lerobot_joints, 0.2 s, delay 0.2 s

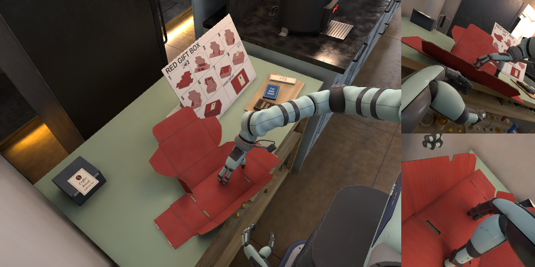R joints 56 34 -54 91 89 -66 -5, 488 -16 14, 1 2 -100, 22 97 2, 81, tips 13 -6 104, 18 86 105, 1 89 105. L joints -25 17 -12 123 92 -36 15, 312 108 26, 16 -96 -24, -99 -17 1, 40, tips 13 -13 105, 18 -66 105, 3 -66 105. Torso joints 220. Base. Camera 237 406 853, 42 -47 -78, -80 -60 -7
{"right_j1.pos": 55.6, "right_j2.pos": 34.3, "right_j3.pos": -54.0, "right_j4.pos": 90.8, "right_j5.pos": 88.7, "right_j6.pos": -65.8, "right_j7.pos": -5.2, "right_grip.pos": 100, "right_thumb_x.pos": 12.7, "right_thumb_y.pos": -6.5, "right_thumb_z.pos": 104.3, "right_index_x.pos": 18.2, "right_index_y.pos": 85.5, "right_index_z.pos": 105.2, "right_middle_x.pos": 1.4, "right_middle_y.pos": 88.8, "right_middle_z.pos": 105.1, "left_j1.pos": -24.5, "left_j2.pos": 17.0, "left_j3.pos": -11.9, "left_j4.pos": 123.4, "left_j5.pos": 91.8, "left_j6.pos": -36.4, "left_j7.pos": 14.8, "left_grip.pos": 50, "left_thumb_x.pos": 12.9, "left_thumb_y.pos": -13.0, "left_thumb_z.pos": 104.6, "left_index_x.pos": 17.6, "left_index_y.pos": -65.8, "left_index_z.pos": 105.3, "left_middle_x.pos": 3.3, "left_middle_y.pos": -66.0, "left_middle_z.pos": 105.2, "t1.pos": 220.5, "forward.pos": 0.0, "left.pos": 0.0, "turn_left.pos": 0.0}

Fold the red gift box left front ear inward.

{"right_j1.pos": 55.4, "right_j2.pos": 35.2, "right_j3.pos": -54.9, "right_j4.pos": 91.3, "right_j5.pos": 96.2, "right_j6.pos": -69.4, "right_j7.pos": -14.9, "right_grip.pos": 98, "right_thumb_x.pos": 12.7, "right_thumb_y.pos": -6.5, "right_thumb_z.pos": 103.3, "right_index_x.pos": 17.3, "right_index_y.pos": 84.8, "right_index_z.pos": 105.3, "right_middle_x.pos": 4.2, "right_middle_y.pos": 85.2, "right_middle_z.pos": 106.1, "left_j1.pos": -24.6, "left_j2.pos": 17.0, "left_j3.pos": -11.9, "left_j4.pos": 123.5, "left_j5.pos": 91.7, "left_j6.pos": -36.4, "left_j7.pos": 15.0, "left_grip.pos": 49, "left_thumb_x.pos": 13.0, "left_thumb_y.pos": -13.1, "left_thumb_z.pos": 104.6, "left_index_x.pos": 17.6, "left_index_y.pos": -65.7, "left_index_z.pos": 105.3, "left_middle_x.pos": 3.3, "left_middle_y.pos": -66.2, "left_middle_z.pos": 105.2, "t1.pos": 220.2, "forward.pos": 0.0, "left.pos": -0.1, "turn_left.pos": 0.0}
